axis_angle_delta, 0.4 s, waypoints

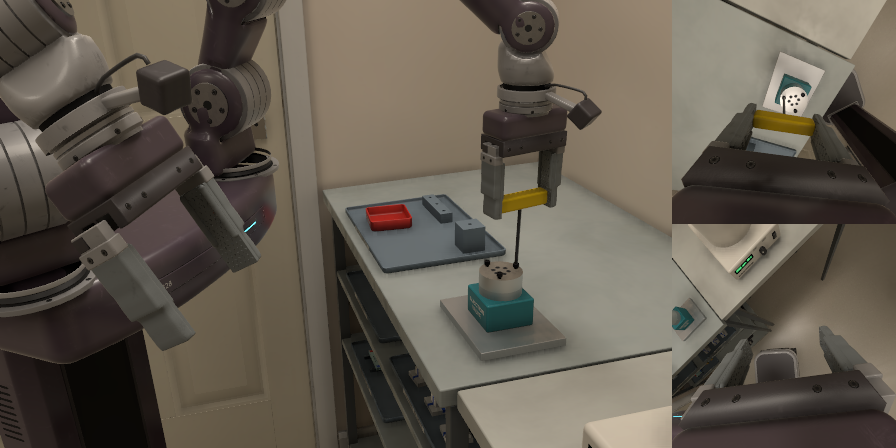R 322 -245 280, 47 11 -87, 8 -99 -8, 94. L 466 235 185, -1 0 -100, -68 -73 1, 75. Base. Camera 601 -594 503, -41 83 -38, 91 41 -7

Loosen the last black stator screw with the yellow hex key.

right position: 0.0 0.0 0.0
left position: 0.1 0.1 0.4; rotation: 0.00 0.00 1.00 34.6; gripper: 6.5
base: 0.0 0.0 0.0
